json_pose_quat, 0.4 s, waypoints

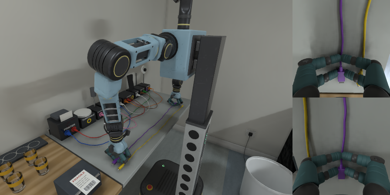R 154 -289 -9, 0 7 -100, 100 -1 0, 0, tips 19 -5 109, 19 8 109, -19 14 106, -19 -13 106. L 158 412 -9, 0 -6 -100, -100 0 0, 0, tips 19 5 109, 19 -7 109, -19 -14 106, -19 13 106. Base. Camera -232 823 566, 47 -79 -40, -85 -52 2
{"right": {"position": [0.154, -0.289, -0.009], "rotation": [0.023, -0.709, -0.705, -0.024], "gripper": 0.000, "thumb": [0.019, -0.005, 0.109], "index": [0.019, 0.008, 0.109], "middle": [-0.019, 0.014, 0.106], "ring": [-0.019, -0.013, 0.106]}, "left": {"position": [0.158, 0.412, -0.009], "rotation": [0.021, 0.706, -0.707, 0.022], "gripper": 0.000, "thumb": [0.019, 0.005, 0.109], "index": [0.019, -0.007, 0.109], "middle": [-0.019, -0.014, 0.106], "ring": [-0.019, 0.013, 0.106]}, "base": [0.000, 0.000, 0.000]}

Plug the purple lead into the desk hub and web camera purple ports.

{"right": {"position": [0.160, -0.292, 0.010], "rotation": [0.026, -0.685, -0.728, -0.021], "thumb": [0.019, 0.001, 0.105], "index": [0.019, -0.001, 0.102], "middle": [-0.019, 0.008, 0.103], "ring": [-0.019, -0.007, 0.103]}, "left": {"position": [0.163, 0.403, 0.011], "rotation": [0.025, 0.680, -0.732, 0.022], "thumb": [0.019, -0.001, 0.104], "index": [0.019, 0.002, 0.102], "middle": [-0.019, -0.007, 0.103], "ring": [-0.019, 0.007, 0.103]}}
